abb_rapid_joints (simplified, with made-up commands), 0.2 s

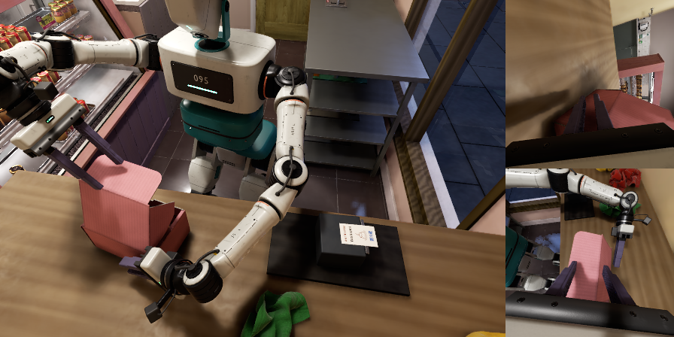R joints 112 18 -90 56 -49 93 -45, 526 -23 272, -13 49 -86, 99 3 -13, 62. L joints 77 22 -78 40 -43 74 5, 626 50 65, -1 -86 -50, 2 -50 86, 20. Torso joints 285. Base. Camera 811 452 767, -63 -27 -73, -40 91 1
T_ROB_R: MoveAbsJ [111.7,18.1,-89.7,56.0,-48.8,92.7,-44.9], v10, fine, tool0;
T_ROB_R: g_MoveTo 61.6;
T_ROB_L: MoveAbsJ [76.8,22.3,-78.1,39.8,-43.0,73.5,5.2], v10, fine, tool0;
T_ROB_L: g_MoveTo 19.6;
Set_torso [285.3];
Set_base [0.0,0.0,0.0];

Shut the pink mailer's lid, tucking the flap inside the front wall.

T_ROB_R: MoveAbsJ [110.8,17.0,-90.0,54.9,-49.3,92.1,-45.5], v80, fine, tool0;
T_ROB_L: MoveAbsJ [74.9,23.3,-78.7,46.4,-43.8,68.3,7.5], v150, fine, tool0;
Set_base [0.1,-0.1,0.0];
